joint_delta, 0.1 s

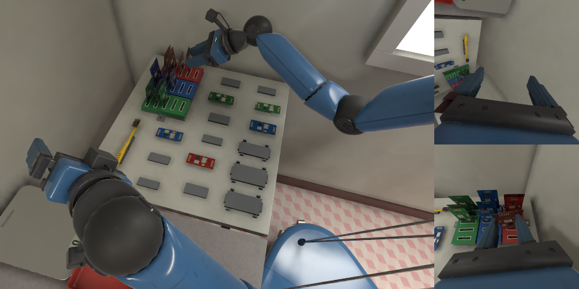R joints 11 28 80 27 -61 139, 760 -257 105, 77 26 -59, 40 -91 12, 37. L joints 7 20 121 19 -83 -69, 653 217 266, 85 -21 -48, 53 44 73, 94. Torso joints 561. Base. Camera 363 282 653, 25 -48 -84, -84 -54 6

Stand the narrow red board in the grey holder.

R516516449530532539492 L501500500501500500500 B500500500
